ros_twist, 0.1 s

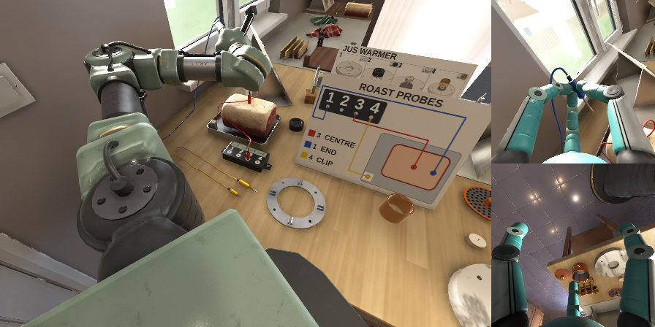R 334 -429 1123, 0 0 -100, 42 91 0, 142, tips 0 -82 147, 71 41 147, -71 41 147. L 397 680 1209, 27 96 1, 96 -27 2, 7, tips 0 15 146, 7 -7 145, -8 -6 145. Base. Head 57 48. Camera 67 66 1421, 37 56 -74, 83 -55 0

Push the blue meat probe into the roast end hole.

right_twist: {linear: {x: 0.000, y: 0.000, z: 0.000}, angular: {x: 0.00, y: 0.00, z: 0.00}}
right_gripper: {position: 0.142}
right_thumb: {thumb_x: 0.000, thumb_y: 0.000, thumb_z: 0.000}
right_index: {index_x: 0.000, index_y: 0.000, index_z: 0.000}
right_middle: {middle_x: 0.000, middle_y: 0.000, middle_z: 0.000}
left_twist: {linear: {x: 0.066, y: -0.055, z: 0.015}, angular: {x: 0.00, y: 0.00, z: 0.00}}
left_gripper: {position: 0.000}
left_thumb: {thumb_x: 0.000, thumb_y: 0.000, thumb_z: 0.000}
left_index: {index_x: 0.000, index_y: 0.000, index_z: 0.000}
left_middle: {middle_x: 0.000, middle_y: 0.000, middle_z: 0.000}
cmd_vel: {linear: {x: 0.000, y: 0.000}, angular: {z: 0.00}}
head: {pan: 0.00, tilt: 0.00}
